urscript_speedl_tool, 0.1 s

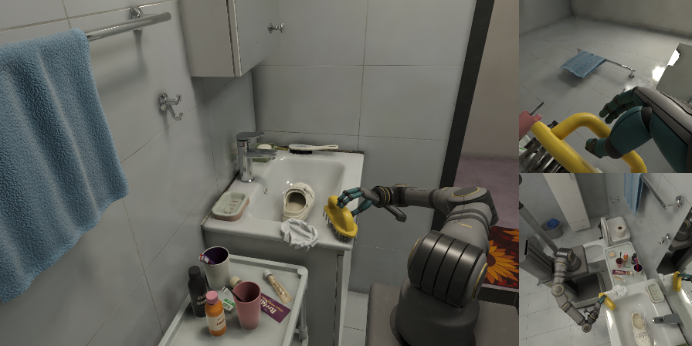R 204 615 860, -85 41 -34, -38 -91 -15, 35, tips 13 15 104, 18 63 105, 4 63 105. Camera 1512, -3 48 87, 100 7 0

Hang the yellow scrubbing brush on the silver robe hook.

speedl(in_tool([0.000, 0.000, 0.000, 0.00, 0.00, 0.00]), a=5)
rq_move(172)
set_thumb([0.000, 0.025, 0.000])
set_index([0.000, -0.025, 0.000])
set_middle([0.000, -0.024, 0.000])
